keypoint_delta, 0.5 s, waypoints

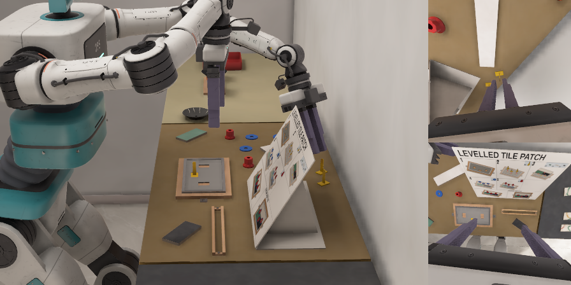R 0 573 1556, 0 100 0, -9 0 -100, 128. L 270 755 1756, 28 90 -34, 76 0 65, 18. Base. Camera 822, 0 39 92, 100 1 0

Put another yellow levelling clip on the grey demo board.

R500500500 L510532489500500502500500501 B500500500
